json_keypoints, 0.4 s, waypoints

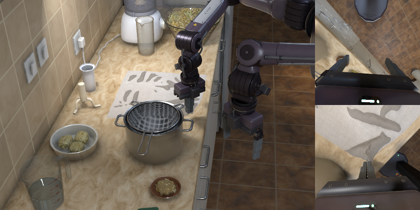R 373 -448 946, 2 -1 -100, -100 6 -2, 2. L 524 -12 1130, 0 0 -100, 0 100 0, 110. Camera 1318 780 2029, -45 -69 -56, -82 57 -4
{"right": {"points": [371.0, -446.5, 1065.6, 384.3, -448.2, 945.8, 362.4, -446.9, 945.4]}, "left": {"points": [524.3, -12.1, 1249.8, 524.0, 53.1, 1129.9, 524.1, -76.9, 1129.7]}}

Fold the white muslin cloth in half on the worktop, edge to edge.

{"right": {"points": [394.7, -503.3, 1116.7, 415.9, -514.8, 998.7, 397.2, -508.2, 996.4]}, "left": {"points": [523.7, -11.8, 1250.0, 523.6, 53.2, 1130.0, 523.7, -76.8, 1129.9]}}
